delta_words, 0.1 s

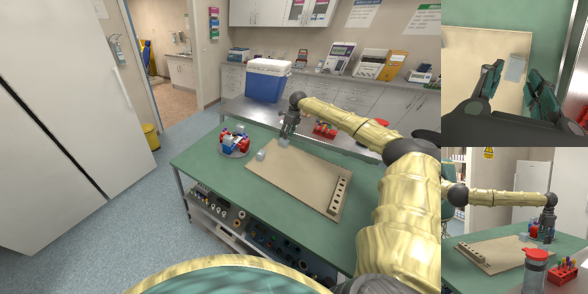R 427 547 785, 1 100 -1, 82 0 57, 50. Base. Head -12 40. Camera 648, 0 64 77, 100 0 0

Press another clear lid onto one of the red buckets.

R down 37 near 1 tipaway 0 B500500500 E500500
